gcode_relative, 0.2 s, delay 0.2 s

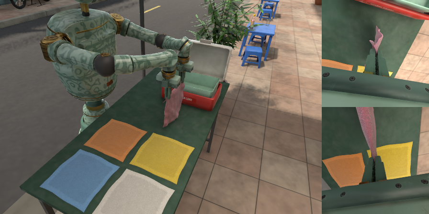R 552 -45 243, 0 1 -100, 100 1 0, 4. L 554 148 241, 0 0 -100, 100 0 0, 3. Base. Camera 912 -913 854, -34 74 -59, 90 43 2

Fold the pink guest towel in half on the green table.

T1 G91 G1 X-18.5 Y-1.3 Z-13.0 A0.0 B0.0 C0.0 S1.1
T2 G91 G1 X-18.4 Y0.6 Z-13.1 A0.0 B0.0 C0.0 S1.0
